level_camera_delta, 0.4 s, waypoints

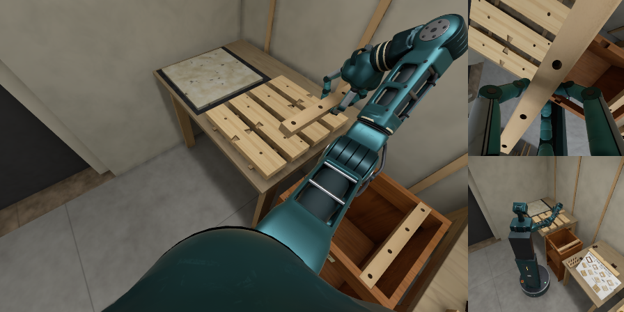R 296 384 455, -14 98 12, 58 18 -79, 38, tips 0 -38 153, 19 11 149, -19 11 149. Base. Camera 728, 0 82 58, 100 0 0

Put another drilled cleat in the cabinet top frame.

R556626438504502506486t500523492i489493494m512493494 B500500500
